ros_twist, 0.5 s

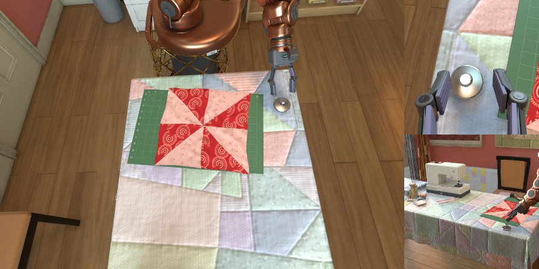R 438 341 82, 67 10 -74, 16 -99 1, 50. Camera 890 116 759, -41 -6 -91, 2 100 -7

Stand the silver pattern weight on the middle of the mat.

twist: {linear: {x: 0.003, y: 0.007, z: -0.007}, angular: {x: -0.01, y: 0.00, z: 0.05}}
gripper: {position: 0.050}
